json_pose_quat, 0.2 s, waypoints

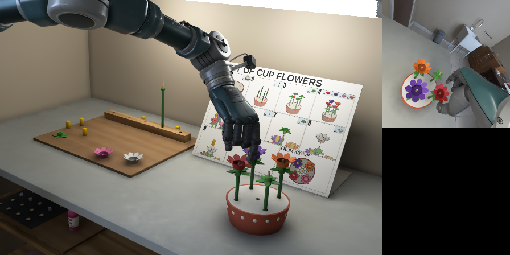R 183 -751 173, -2 -1 -100, -64 -77 2, 36, tips 15 12 124, 15 82 125, 6 44 74, -10 40 66, -21 39 59. Base. Camera -699 -898 543, 90 26 -34, 29 -96 3
{"arm": {"position": [0.183, -0.751, 0.173], "rotation": [0.009, 0.939, -0.343, -0.009], "gripper": 0.036, "thumb": [0.015, 0.012, 0.124], "index": [0.015, 0.082, 0.125], "middle": [0.006, 0.044, 0.074], "ring": [-0.010, 0.040, 0.066], "little": [-0.021, 0.039, 0.059]}, "base": [0.000, 0.000, 0.000]}

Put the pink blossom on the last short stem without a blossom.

{"arm": {"position": [0.199, -0.730, 0.192], "rotation": [0.009, 0.953, -0.301, -0.009], "gripper": 0.038, "thumb": [0.015, 0.010, 0.124], "index": [0.015, 0.084, 0.125], "ring": [-0.010, 0.040, 0.065], "little": [-0.022, 0.039, 0.059]}}
